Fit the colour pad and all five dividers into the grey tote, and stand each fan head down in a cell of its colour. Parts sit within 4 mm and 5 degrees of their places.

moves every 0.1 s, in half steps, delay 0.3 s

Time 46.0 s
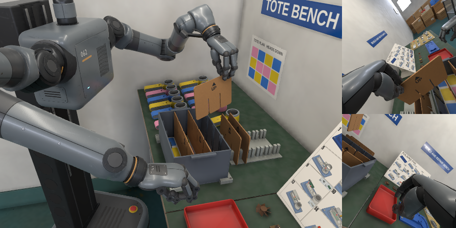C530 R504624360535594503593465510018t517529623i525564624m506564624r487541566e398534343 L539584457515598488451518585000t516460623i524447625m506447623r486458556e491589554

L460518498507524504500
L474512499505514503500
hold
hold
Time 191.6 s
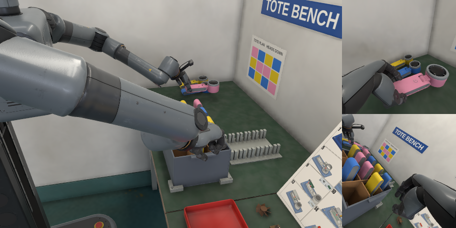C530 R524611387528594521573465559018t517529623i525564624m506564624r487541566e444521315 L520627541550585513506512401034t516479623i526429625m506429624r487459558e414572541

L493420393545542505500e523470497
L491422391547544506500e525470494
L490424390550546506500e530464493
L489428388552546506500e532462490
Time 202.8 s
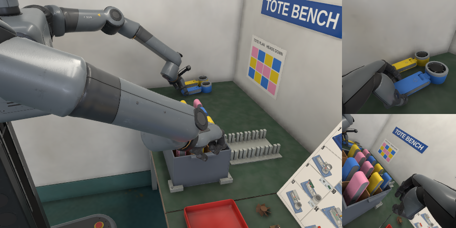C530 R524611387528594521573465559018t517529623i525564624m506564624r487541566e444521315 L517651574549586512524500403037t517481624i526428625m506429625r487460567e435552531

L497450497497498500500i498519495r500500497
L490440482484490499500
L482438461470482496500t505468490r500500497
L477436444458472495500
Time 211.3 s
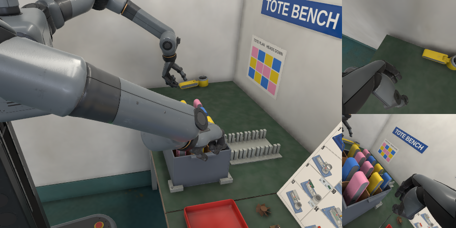C530 R524611387528594521573465559018t517529623i525564624m506564624r487541566e444521315 L511629555563578500569444454045t517484624i526423625m506423625r487460566e425532539

L517540595546542519500
L515532576538536515500e521562481
L511526558530528512500
L506520542521520510500
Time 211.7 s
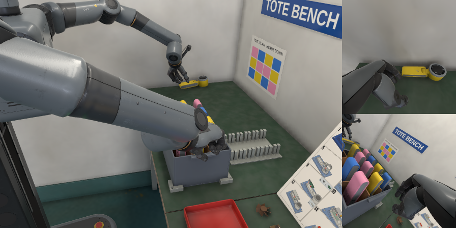C530 R524611387528594521573465559018t517529623i525564624m506564624r487541566e444521315 L515639579552585511554478419045t517484624i526423625m506423625r487460566e433545533

L505516527516514507500
L502508513509508503500
hold
L501500501
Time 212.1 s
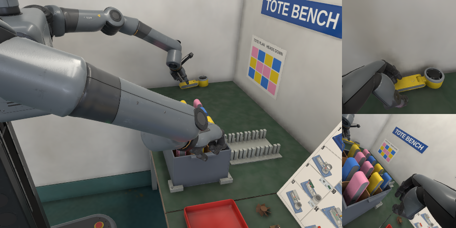C530 R524611387528594521573465559018t517529623i525564624m506564624r487541566e444521315 L516643590547586518541496409045t517484624i526423625m506423625r487460566e435554531

hold
hold
Lt499502500i500498500m500497500
Lt500508500i501492500m500491500
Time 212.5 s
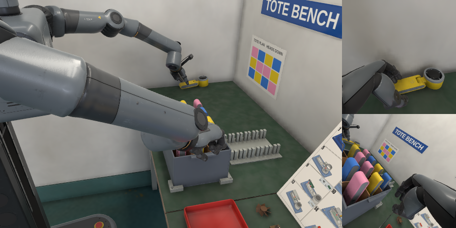C530 R524611387528594521573465559018t517529623i525564624m506564624r487541566e444521315 L516644590547586518540497408045t517484624i526423625m506423625r487460566e435555530

Lt500513500i501487500m500486500
Lt500516500i501484500m500484500
Li501489499
hold
hold
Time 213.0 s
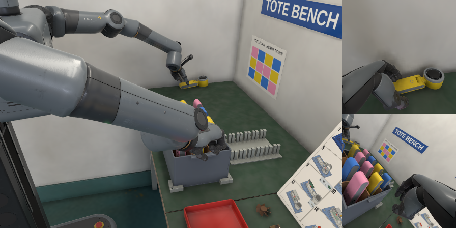C530 R524611387528594521573465559018t517529623i525564624m506564624r487541566e444521315 L516644590547586518540497408069t517496624i527410625m506410625r487460566e435555530

hold
hold
L499508499
L497518500
L499524501
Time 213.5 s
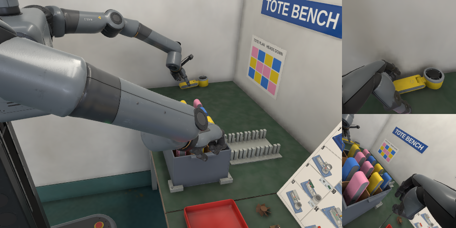C530 R524611387528594521573465559018t517529623i525564624m506564624r487541566e444521315 L516644590547586518540497408081t517502624i528405624m506404625r487460566e435555530

L499524501
L500524500
L499524499500502500500m500501500
hold
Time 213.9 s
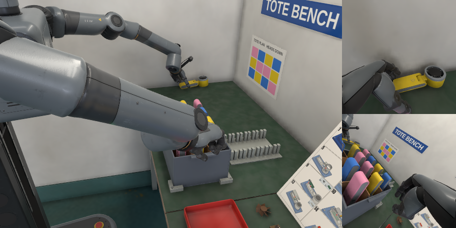C530 R524611387528594521573465559018t517529623i525564624m506564624r487541566e444521315 L516648590547586518540498408082t517502624i528405624m506404624r487460566e435559529

hold
hold
L499500501
hold
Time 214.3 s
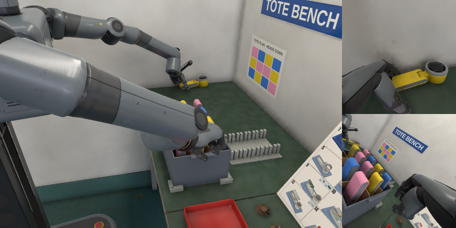C530 R524611387528594521573465559018t517529623i525564624m506564624r487541566e444521315 L516651590547586518539498408082t517502624i528405624m506404624r487460566e435562528

Lt500495500i499506500m500505500
hold
Li499506500m500505500
Lt500496500i499506500m500505500
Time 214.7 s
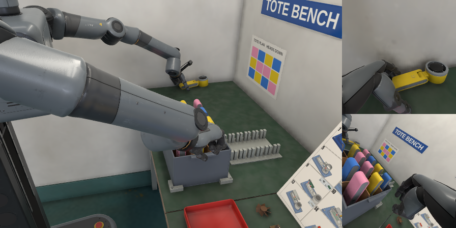C530 R524611387528594521573465559018t517529623i525564624m506564624r487541566e444521315 L516651590547586518539498408076t517500624i528408624m506407624r487460566e435562528

Lt500496500i499506500m500505500
Lt500496500i499506500m500505500
Lt500496500i499506500m500505500
Lt500496500i499506500m500505500
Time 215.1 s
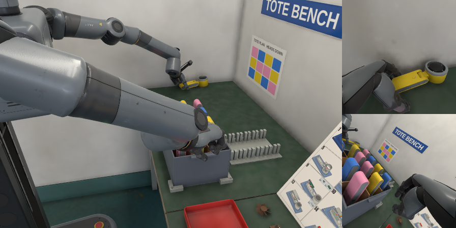C530 R524611387528594521573465559018t517529623i525564624m506564624r487541566e444521315 L516651590547586518539498408065t517495624i527415624m506413624r487460566e435562528

Lt500496500i500505500m500505500
Lt500496500i500505500m500505500
Lt500496500i500505500m500505500
Lt500496500i500505500m500505500
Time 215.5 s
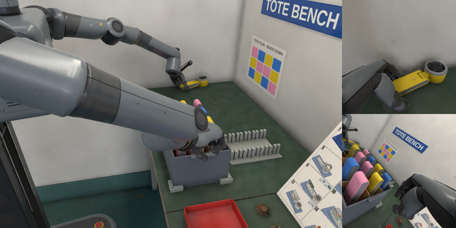C530 R524611387528594521573465559018t517529623i525564624m506564624r487541566e444521315 L516651590547586518539498408055t517491624i527421624m506418624r487460566e435562528

Lt500496500i500505500m500505500
Lt500496500i500504500m500505500
Lt500495500i500504500m500505500
Lt500495500i500504500m500505500
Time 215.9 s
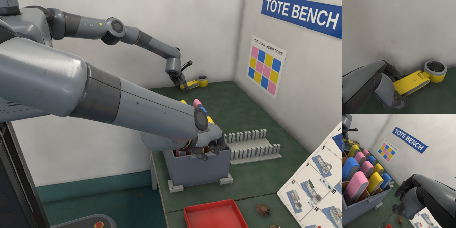C530 R524611387528594521573465559018t517529623i525564624m506564624r487541566e444521315 L516651590547586518539498408044t517486624i526427624m506425625r487460566e435562528

Lt499500500i500499500m500505500
Lt500501500i500499500m500505500
Lt500499500i500501500m500501500
Lt501485498i499507499m500504498r500499499
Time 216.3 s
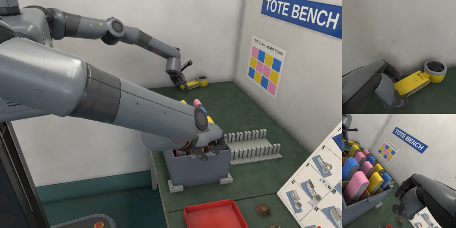C530 R524611387528594521573465559018t517529623i525564624m506564624r487541566e444521315 L516651590547586518539498408039t517484624i526428625m506430625r487460566e435562528

Lt502472494i499513497m500509496r500500497
Lt503465490i499516496m500514494
Lm500515494r500500497
Li499518495m500517494r500500497
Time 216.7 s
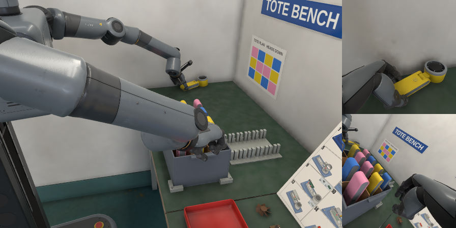C530 R524611387528594521573465559018t517529623i525564624m506564624r487541566e444521315 L516651590547586518539498408035t517482624i526429625m506431624r487460565e435562528

L500486500r500500497
L500462500r500500497
L503448486494498497500
L511450457482496493500t504467490m500516494r500499497
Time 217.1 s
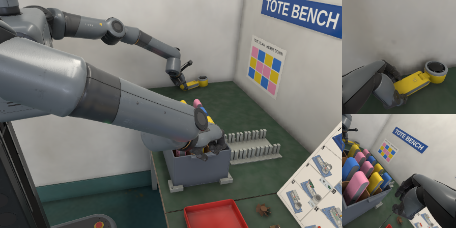C530 R524611387528594521573465559018t517529623i525564624m506564624r487541566e444521315 L516650590547586518539498408034t516481624i526430625m506431624r487460561e435561528

L509452433467488491500
L502448424456478488500
L492440417448468488500r500499499
L483432408439458488500
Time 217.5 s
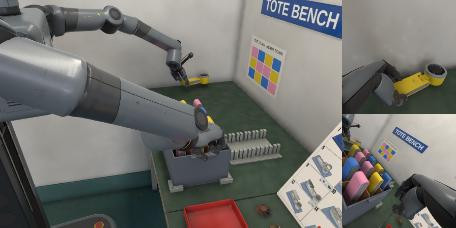C530 R524611387528594521573465559018t517529623i525564624m506564624r487541566e444521315 L518640582550586509543484411034t516481624i526430625m506431624r487459558e433548534

L480426403435454487500
L480422400435452490500r500499499
L479422398435452492500
L477424397435452492500
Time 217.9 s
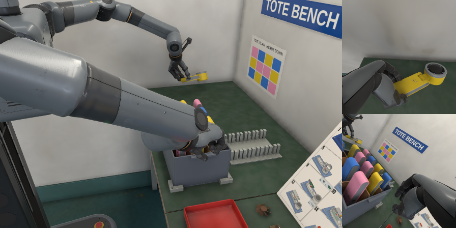C530 R524611387528594521573465559018t517529623i525564624m506564624r487541566e444521315 L515623559560578486563442448034t516481624i526430625m506431624r487458557e423538541

L476424398436452491500
L477426397438452492500
L479428396441452495500e444486518
L479428393441454495500e446486515
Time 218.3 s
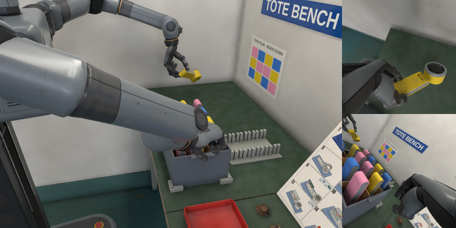C530 R524611387528594521573465559018t517529623i525564624m506564624r487541566e444521315 L510605536572565475568427505034t517481624i526430625m506431624r486457556e411533547

L479428390443454495500
L480430389445454496500
L482432387446456495500
L481436384448456496500
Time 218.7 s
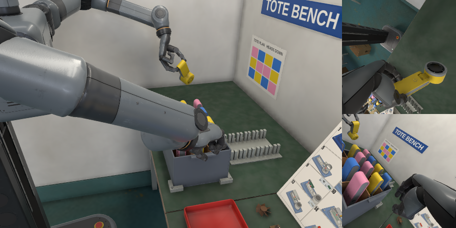C530 R524611387528594521573465559018t517529623i525564624m506564624r487541566e444521315 L506589513582552477555438557034t517481624i526430625m506431624r486457556e399530550

L483440383450456496500
L486444380453458496500
L487450381458460498500
L489460388463464498500
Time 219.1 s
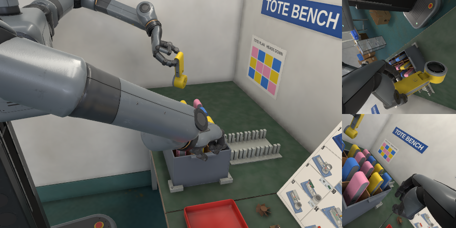C530 R524611387528594521573465559018t517529623i525564624m506564624r487541566e444521315 L502575488589543488529465589034t517481624i526430625m506431624r486457556e391529552

L490468393469468498500
L491482391473468496500e570412451
L493494390477468497500e590412431
L493524404486470500500e604436422
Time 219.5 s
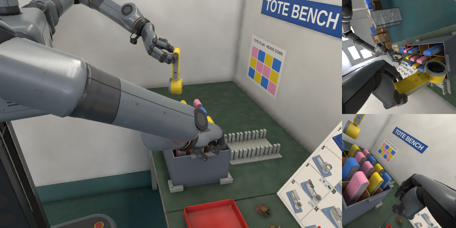C530 R524611387528594521573465559018t517529623i525564624m506564624r487541566e444521315 L500568467591541499506488599034t517481624i526430625m506431624r486457556e397520548

L495556419494474500500e615468416
L494568446503482500500e597496429
L494562475507490501500e564512454
L496540493e534512477
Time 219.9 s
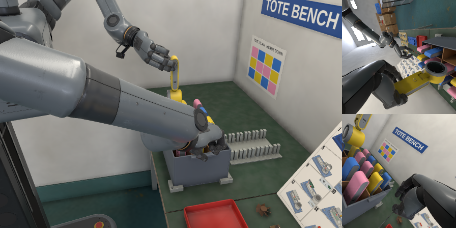C530 R524611387528594521573465559018t517529623i525564624m506564624r487541566e444521315 L498572445590541514484500599034t516481624i526430625m506431624r486457556e419506532

L497516500e513506493
L497502500500500500500e503502500
hold
L500500500t505467490
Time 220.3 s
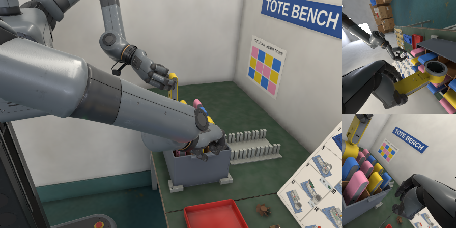C530 R524611387528594521573465559018t517529623i525564624m506564624r487541566e444521315 L497582442589541520479497598034t516481624i526430625m506431624r486457556e428507525

L500508497504500499500
L497518494507498496500
L496526493506498497500
L499528496
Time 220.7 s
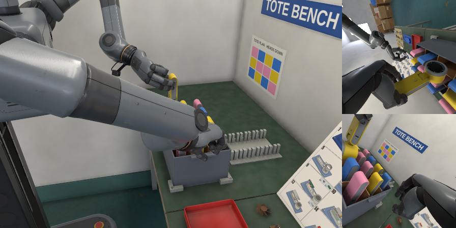C530 R524611387528594521573465559018t517529623i525564624m506564624r487541566e444521315 L497583442589540521479495598034t517481624i526430625m506431624r486457556e428508525

L500538500e521526490
L499552501e527536490
L497564500500500500500e531548491
L497570500e532554490
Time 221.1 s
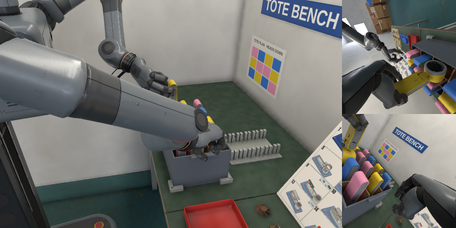C530 R524611387528594521573465559018t517529623i525564624m506564624r487541566e444521315 L497589441589539523478494597034t518481624i526430625m506431624r486457556e433512522

L499566501e527552493
L500554500e520544494
L499538499e514530491
L497522500
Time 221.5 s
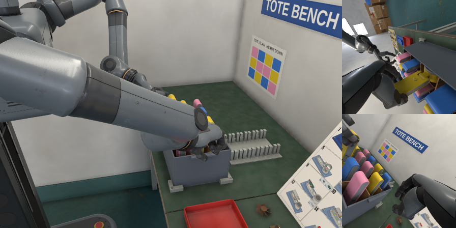C530 R524611387528594521573465559018t517529623i525564624m506564624r487541566e444521315 L497604441589539523478494597034t518481624i526430625m506431624r486457556e440523520

L497514500
L500512500
L500512500
L500512500
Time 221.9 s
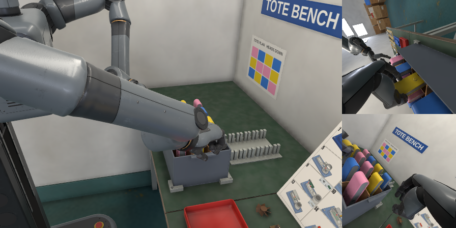C530 R524611387528594521573465559018t517529623i525564624m506564624r487541566e444521315 L497610441589539523478494597034t518481624i526430625m506431624r486457556e442528519

L499512501
L497512500
L499512499
L500512500t503467490
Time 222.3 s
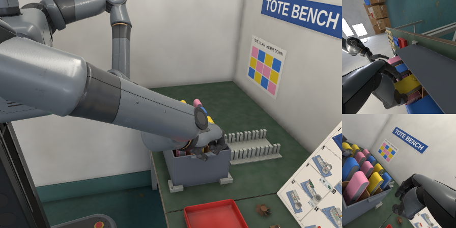C530 R524611387528594521573465559018t517529623i525564624m506564624r487541566e444521315 L497613441589539523478494597034t518481624i526430625m506431624r486457556e443530519

L500510500
hold
hold
Lt502469491i499517495m500515494
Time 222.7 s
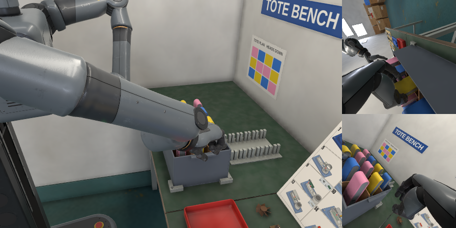C530 R524611387528594521573465559018t517529623i525564624m506564624r487541566e444521315 L497616441589539523478494597034t517481624i526430625m506431624r486457556e444533519

Lt501484497i499508498m500507498
Lt501500500i500499500m500501500
Lt501501500m500499500
Lt500501500i500498500m500498500
Lt500501500i500498500m500498500
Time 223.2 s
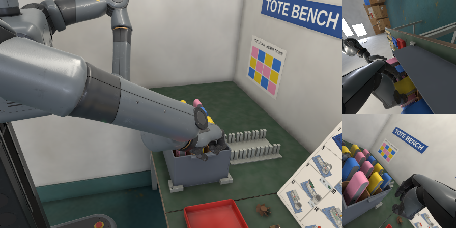C530 R524611387528594521573465559018t517529623i525564624m506564624r487541566e444521315 L497616441589539523478494597036t517482624i526429625m506431625r486457556e444533519

L499500501t500503500i500497500m500497500
Lt499503500i500496500m500494500r500501504
Lt499501500r500502506
Lt499499500r500502508
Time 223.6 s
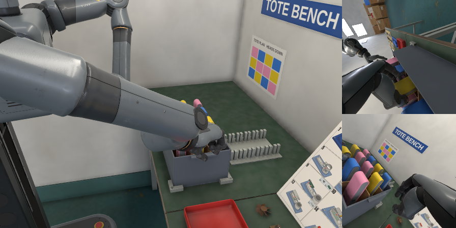C530 R524611387528594521573465559018t517529623i525564624m506564624r487541566e444521315 L497616441589539523478494597042t518485624i526426625m506428625r486457556e444533519

Lt500498500
Lr500500504
hold
L496486499t500499500r500500502e500484494
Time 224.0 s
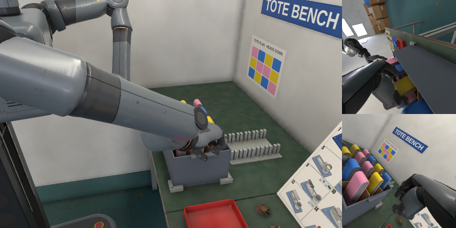C530 R524611387528594521573465559018t517529623i525564624m506564624r487541566e444521315 L497616441589539523478494597045t517485624i526423625m506423625r487460564e444533519

L489464497
L489450514499500499500
L494446544497502494500e446484567
L498454576494504492500e412508604
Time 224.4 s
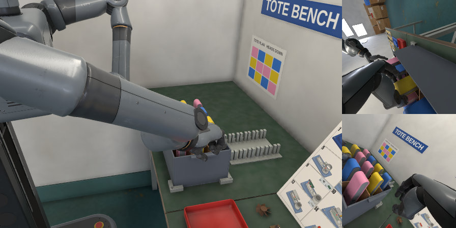C530 R524611387528594521573465559018t517529623i525564624m506564624r487541566e444521315 L496612441589539523478494597044t517484624i526423625m506423625r487460567e443529519

L501470602491504492500e386526615
L503480615493504493500e373524599
L506486617494502494500e379510570
L510488616e395492545
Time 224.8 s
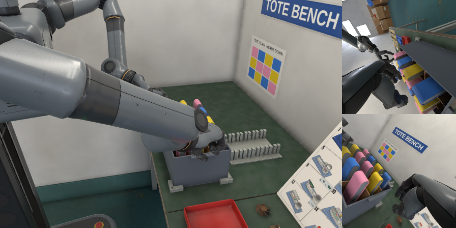C530 R524611387528594521573465559018t517529623i525564624m506564624r487541566e444521315 L495602456592535519480499598044t517484624i526423625m506423625r487460567e425529538

L513488616501498501500
L513484613503498506500
L510482610506496508500
L507480593507494510500
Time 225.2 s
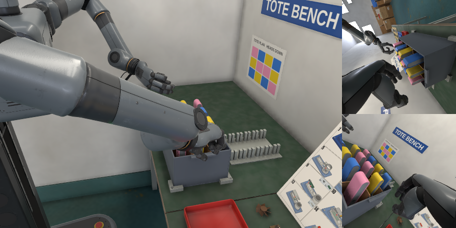C530 R524611387528594521573465559018t517529623i525564624m506564624r487541566e444521315 L497599485592534518480500598044t517484624i526423625m506423625r487460567e401529550

L501482568504494510500
L501488540504496507500
L500496514
hold
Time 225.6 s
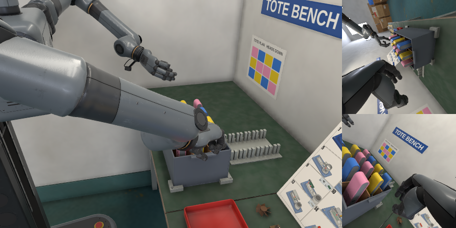C530 R524611387528594521573465559018t517529623i525564624m506564624r487541566e444521315 L498595503590538522478496597044t517484624i526423625m506423625r487460567e388523551

hold
hold
hold
hold
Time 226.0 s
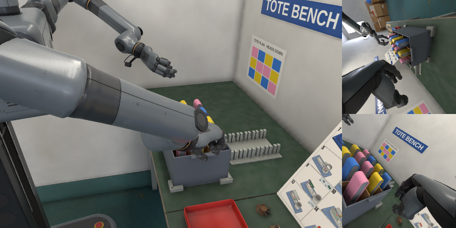C530 R524611387528594521573465559018t517529623i525564624m506564624r487541566e444521315 L498595504589539523477494597044t517484624i526423625m506423625r487460567e387522550

hold
hold
hold
hold
hold
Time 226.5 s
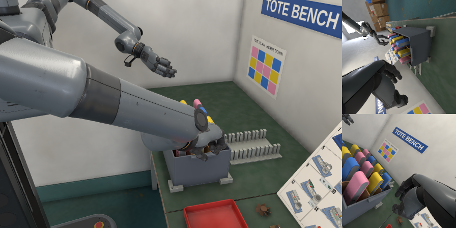C530 R524611387528594521573465559018t517529623i525564624m506564624r487541566e444521315 L498595504589539523477494597044t517484624i526423625m506423625r487460567e387522550

hold
hold
hold
hold
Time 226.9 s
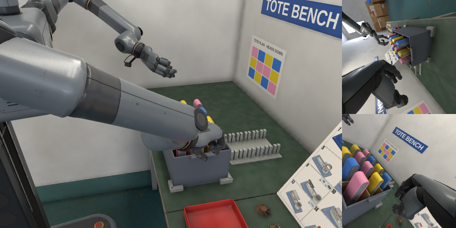C530 R524611387528594521573465559018t517529623i525564624m506564624r487541566e444521315 L498595504589539523477494597044t517484624i526423625m506423625r487460567e388522550

hold
hold
hold
hold
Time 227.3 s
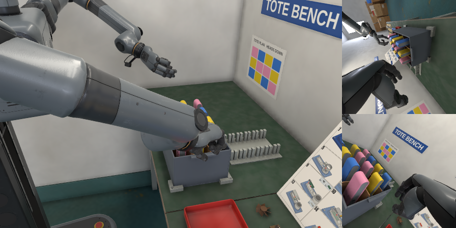C530 R524611387528594521573465559018t517529623i525564624m506564624r487541566e444521315 L498595504589539523477494597044t517484624i526423625m506423625r487460567e388522550

done
